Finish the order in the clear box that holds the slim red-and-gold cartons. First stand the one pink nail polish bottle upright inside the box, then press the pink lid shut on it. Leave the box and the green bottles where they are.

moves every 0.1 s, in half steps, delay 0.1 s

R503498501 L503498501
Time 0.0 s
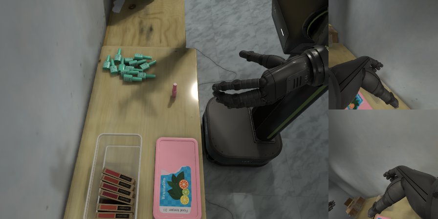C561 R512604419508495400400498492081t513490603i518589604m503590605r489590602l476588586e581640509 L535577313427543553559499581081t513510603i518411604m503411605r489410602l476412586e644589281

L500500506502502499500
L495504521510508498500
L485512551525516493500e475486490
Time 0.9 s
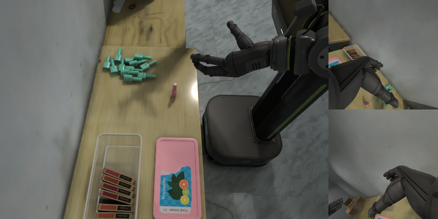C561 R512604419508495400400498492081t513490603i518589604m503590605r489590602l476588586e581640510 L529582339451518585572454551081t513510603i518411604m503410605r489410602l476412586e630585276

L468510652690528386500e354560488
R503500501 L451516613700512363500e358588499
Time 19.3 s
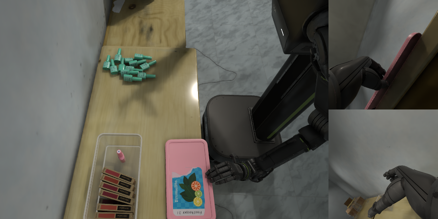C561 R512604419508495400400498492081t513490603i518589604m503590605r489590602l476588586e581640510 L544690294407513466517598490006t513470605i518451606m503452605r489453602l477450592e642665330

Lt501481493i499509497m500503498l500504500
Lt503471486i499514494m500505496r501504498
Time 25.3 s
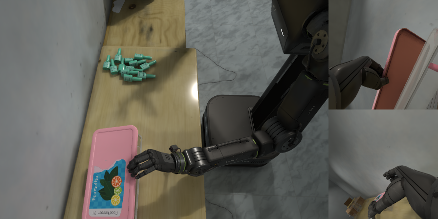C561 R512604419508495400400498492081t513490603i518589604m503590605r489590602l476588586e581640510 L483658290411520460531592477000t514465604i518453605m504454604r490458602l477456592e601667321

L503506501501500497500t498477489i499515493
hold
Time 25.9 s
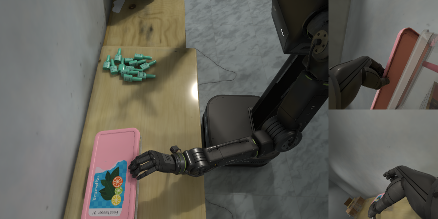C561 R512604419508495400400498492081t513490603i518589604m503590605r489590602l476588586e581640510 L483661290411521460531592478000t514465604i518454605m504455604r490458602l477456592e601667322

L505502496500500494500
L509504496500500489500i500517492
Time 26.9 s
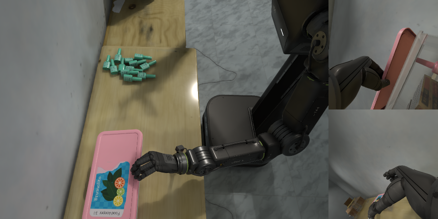C561 R512604419508495400400498492081t513490603i518589604m503590605r489590602l476588586e581640510 L485663290415534460545586477004t514468604i514451605m504452604r490456602l477454592e605666318

Lt499514500i501491500m500490501r500489500l500486500
Lt499511500i503493500l500489500
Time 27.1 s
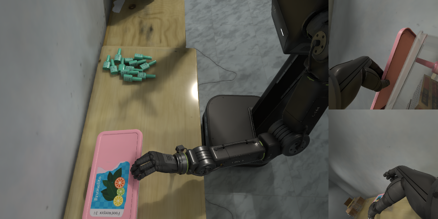C561 R512604419508495400400498492081t513490603i518589604m503590605r489590602l476588586e581640510 L485663290415535460546586477009t513470604i513449605m503449604r490453602l477450592e606666318

Lt499505500r500494500
Li503499500
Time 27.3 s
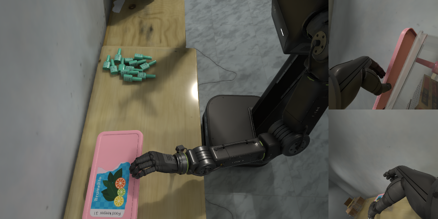C561 R512604419508495400400498492081t513490603i518589604m503590605r489590602l476588586e581640510 L485663290415535460546586477025t513480604i515443605m503442605r490445602l477441592e606666318

hold
Lt500499500
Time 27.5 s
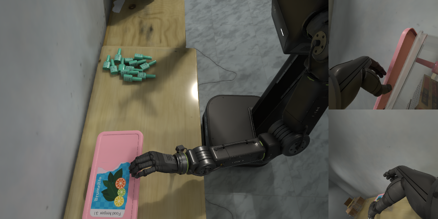C561 R512604419508495400400498492081t513490603i518589604m503590605r489590602l476588586e581640510 L485663290415535460546586477027t512481604i516442605m503442605r490442602l477440592e606666318

hold
L504500500
L513502499
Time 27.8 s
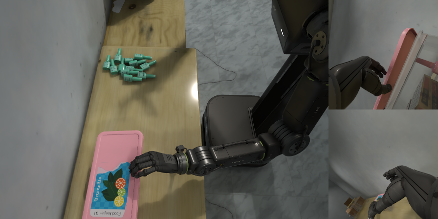C561 R512604419508495400400498492081t513490603i518589604m503590605r489590602l476588586e581640510 L485663290415535460546586477026t513480604i518442605m503442605r490441602l477440592e606666318

L522506500
L525510499
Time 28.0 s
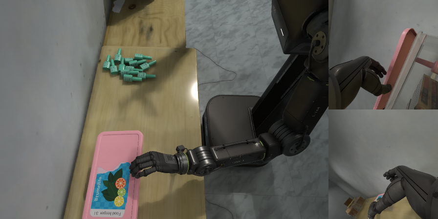C561 R512604419508495400400498492081t513490603i518589604m503590605r489590602l476588586e581640510 L486663290415535460546586477026t513480604i518442605m503442605r490441602l477440592e606666318

L528510500501500497500t500506500i500494500m500494500r500494500l500494500
L534506500507500491500t500509500i500491500m500491500r500491500l500491500
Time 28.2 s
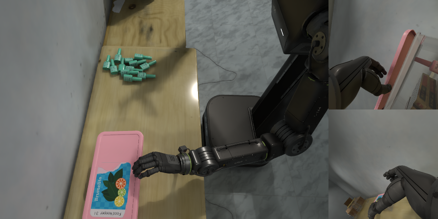C561 R512604419508495400400498492081t513490603i518589604m503590605r489590602l476588586e581640510 L488664290415535460546586477027t513480604i518441605m503441605r490441602l477439592e608666318

L535498497513500484500
L530486495520500475500
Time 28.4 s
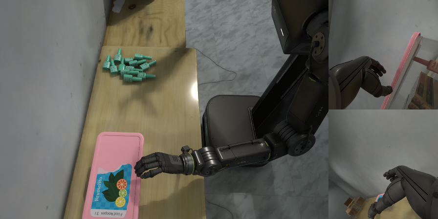C561 R512604419508495400400498492081t513490603i518589604m503590605r489590602l476588586e581640510 L490665290416538461548585479039t513486604i518435605m503435605r490434602l477433592e610666318

L517474494525500471500
L500466494528500466500
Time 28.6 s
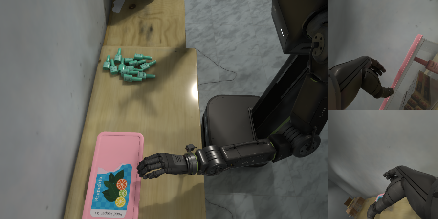C561 R512604419508495400400498492081t513490603i518589604m503590605r489590602l476588586e581640510 L493664289419545463554583484044t512489604i518433605m503433605r490432602l477431592e613666317

L487460494529500465500
L481458496528500466500e462478463
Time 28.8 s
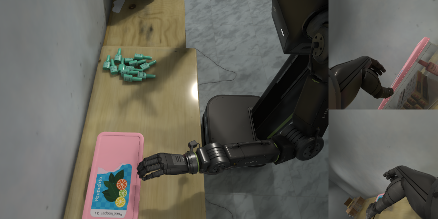C561 R512604419508495400400498492081t513490603i518589604m503590605r489590602l476588586e581640510 L493662289423555467561579490044t513489604i518433605m503433605r490432602l477431592e614664314

L481462496525500471500e460480468
L487470499519500478500e465484475
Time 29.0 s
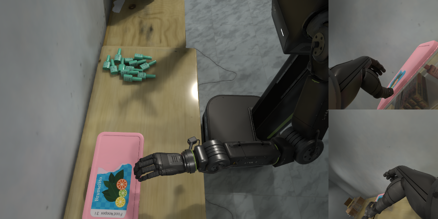C561 R512604419508495400400498492081t513490603i518589604m503590605r489590602l476588586e581640510 L491659289429565472568573496044t513489604i518433605m503433605r490432602l477431592e611662311

L493478498513500484500
hold
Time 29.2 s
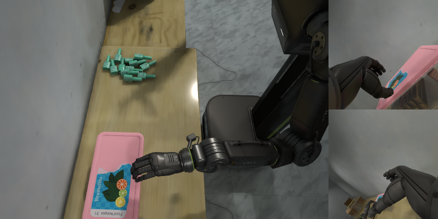C561 R512604419508495400400498492081t513490603i518589604m503590605r489590602l476588586e581640510 L490657288433570476573569500044t513489604i518433605m503433605r490432602l477431592e608661309

hold
hold
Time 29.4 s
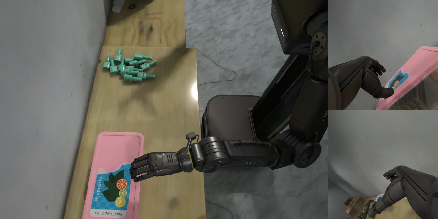C561 R512604419508495400400498492081t513490603i518589604m503590605r489590602l476588586e581640510 L490656288435572477574567501044t513489604i518433605m503433605r490432602l477431592e607660307

hold
L478498500504500494500
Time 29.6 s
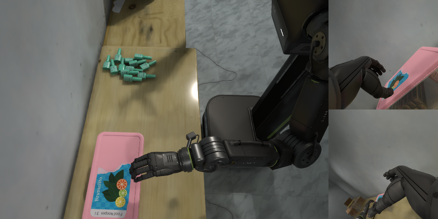C561 R512604419508495400400498492081t513490603i518589604m503590605r489590602l476588586e581640510 L490656288435573477574567501044t513489604i518433605m503433605r490432602l477431592e607660307

L455500500508500488500
L420502499516500481500
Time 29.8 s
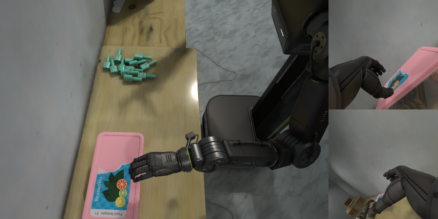C561 R512604419508495400400498492081t513490603i518589604m503590605r489590602l476588586e581640510 L488656288436574478575566502044t513489604i518433605m503433605r490432602l477431592e606660307

L397504499522500474500
L383502498525500469500
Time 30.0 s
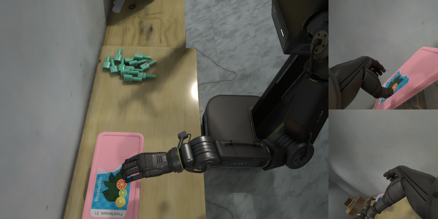C561 R512604419508495400400498492081t513490603i518589604m503590605r489590602l476588586e581640510 L482657288440578481579562505044t513489604i518433605m503433605r490432602l477431592e600658306

L385502497525498469500
L411506498520498475500
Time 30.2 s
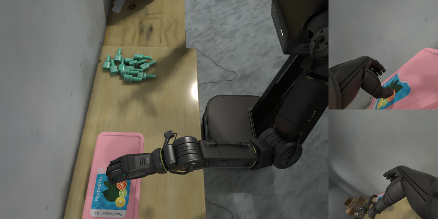C561 R511604419508495400400498492081t513490603i518589604m503590605r489590602l476588586e581640510 L473658288447584487584554509044t513489604i518433605m503433605r490432602l477431592e589655305

L442514501513500484500
L471518503507500491500
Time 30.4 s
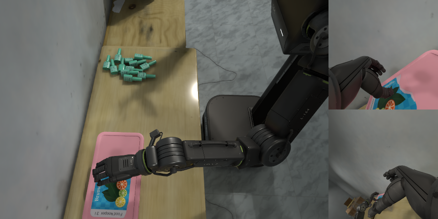C561 R511604419508495400400498492081t513490603i518589604m503590605r489590602l476588586e581640510 L465659288453588491587547512044t513489604i518433605m503433605r490432602l477431592e579650305

L490520502
L498518501
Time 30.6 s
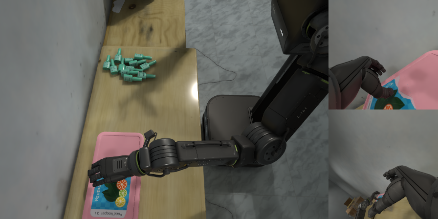C561 R512604419508495400400498492081t513490603i518589604m503590605r489590602l476588586e581640510 L463660288456589493588545513044t513489604i518433605m503433605r490432602l477431592e575648306

L500518500
L503518501
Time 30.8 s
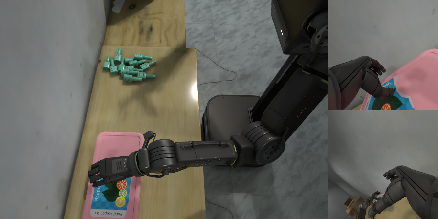C561 R512604419508496400400498492081t513490603i518589604m503590605r489590602l476588586e581640510 L463662288456590493589544513044t513489604i518433605m503433605r490432602l477431592e575648307

L503518501
L504518500
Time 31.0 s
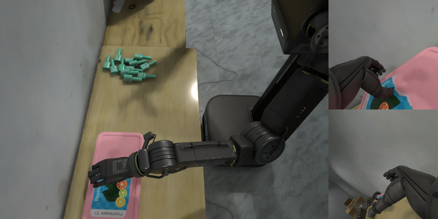C561 R512604419508495400400498492081t513490603i518589604m503590605r489590602l476588586e581640510 L463663288456590493589545513044t513489604i518433605m503433605r490432602l477431592e575648307

L503520501
L503522501
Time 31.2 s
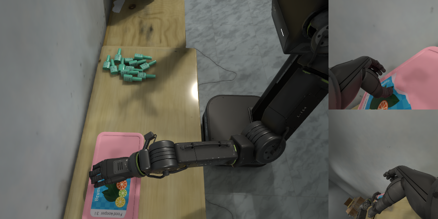C561 R512604419508495400400498492081t513490603i518589604m503590605r489590602l476588586e581640510 L463664288456589493588545513042t513487604i518433605m503433605r490432602l477431592e575648307

L500522500t500504501
Lt500505501
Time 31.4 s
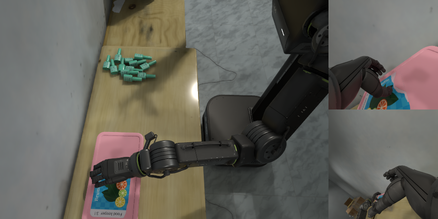C561 R512604419508495400400498492081t513490603i518589604m503590605r489590602l476588586e581640510 L464664289456589493589545513040t512485603i518433605m503433605r490432602l477431592e575649307

Lt501507501
Lt501509502
Lt501510502
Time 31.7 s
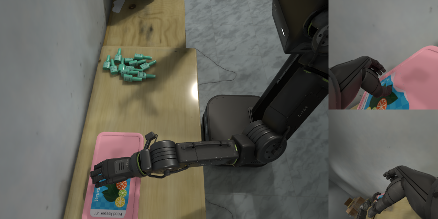C561 R512604419508495400400498492081t513490603i518589604m503590605r489590602l476588586e581640509 L464664289456590493589544513039t512484603i518433605m503433605r490432602l477431592e575649307

Lt501511502
Lt501512501
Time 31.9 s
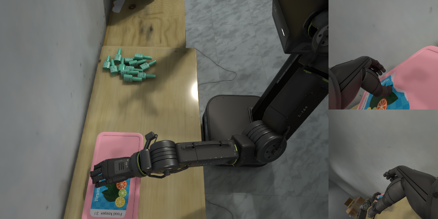C561 R512604419508495400400498492081t513490603i518589604m503590605r489590602l476588586e581640509 L464664289456590493589544513039t512484604i518433605m503433605r490432602l477431592e575649307

L497516499t501513501
L497508499t501514500
L497492499t501515500
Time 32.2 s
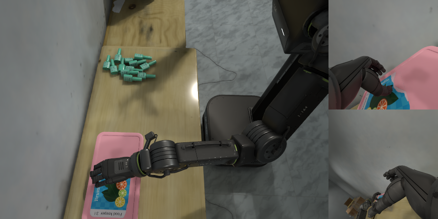C561 R512604419508495400400498492081t513490603i518589604m503590605r489590602l476588586e581640510 L464664289456590493589544513039t512484605i518433605m503433605r490432602l477431592e575649307

L497474499t501516500
L504448500
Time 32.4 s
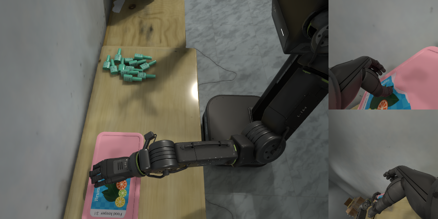C561 R511604419508495400400498492081t513490603i518589604m503590605r489590602l476588586e581640510 L463663289456590493589544513042t512487605i518433605m503433605r490432602l477431592e575648307

L518422502
L536406505i500493500m500493500r500493500l501495500
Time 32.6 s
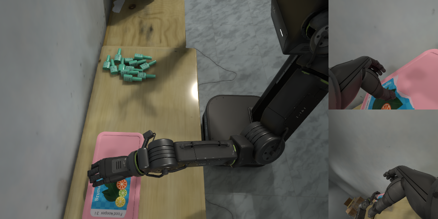C561 R511604419508495400400499492081t513490603i518589604m503590605r489590602l476588586e581640510 L463660288456590493589544513053t513498605i518433605m503433605r490432602l477431592e575648307

L557404510t500504500i500487500m500487500r500487500l501491499
L573410512t500508500i500483500m500483500r500486500l500488497
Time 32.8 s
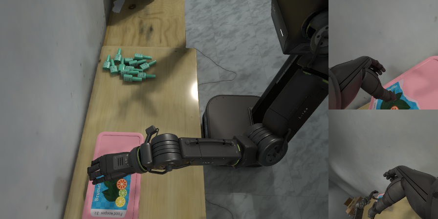C561 R512604419509495400400498492081t513490603i518589604m503590605r489590602l476588586e581640510 L466652289456589493589545513059t513500605i518429605m503429605r490428602l477427592e576647305

L582420513t500510499i500485499m500484500r500484500l500489495
L577432511l500492496
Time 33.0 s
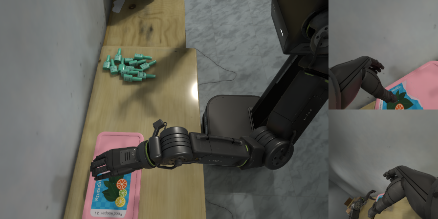C561 R512604419509495400400498492081t513490603i518589604m503590605r489590602l476588586e581640510 L472645290456589493588545513076t513505604i518417605m503418606r490418602l477420590e579647302

L564448510l499494497
L544464509l499495497
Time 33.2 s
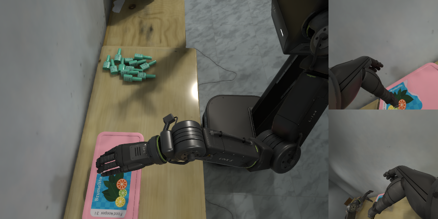C561 R512604419509495400400498492081t513490603i518589604m503590605r489590602l476588586e581640510 L478640290455589493588545513081t513510603i518411604m503411605r490410602l477416588e583647300

L526480505
hold
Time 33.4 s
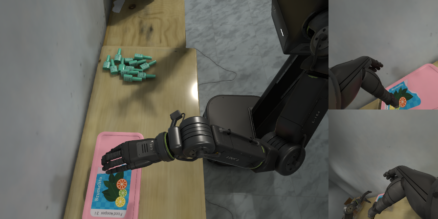C561 R512604419508495400400498492081t513490603i518589604m503590605r489590602l476588586e581640510 L481637291456589493588545513081t513511603i518411604m503410605r490410602l477414587e585647298

hold
hold
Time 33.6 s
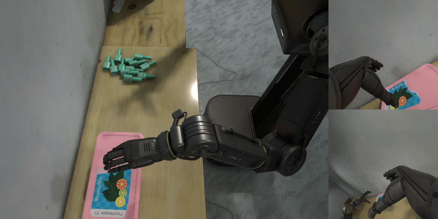C561 R512604419508495400400498492081t513490603i518589604m503590605r489590602l476588586e581640510 L482637291456589493589545513081t513511603i518411604m503410605r490410602l477415587e586647298

hold
hold
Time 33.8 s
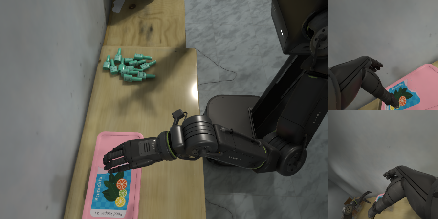C561 R512604419508495400400498492081t513490603i518589604m503590605r489590602l476588586e581640510 L482637291456590493589545513081t513511603i518411604m503410605r490410602l477415587e586646298

hold
hold
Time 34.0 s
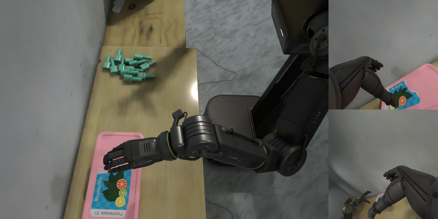C561 R512604419508495400400498492081t513490603i518589604m503590605r489590602l476588586e581640510 L482637291456590493589545513081t513511603i518411604m503410605r490410602l477415587e586646298

hold
hold
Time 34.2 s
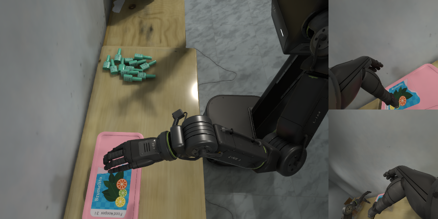C561 R512604419508495400400498492081t513490603i518589604m503590605r489590602l476588586e581640510 L482637291456590493589545513081t513511603i518411604m503410605r490410602l477415587e586646298

done
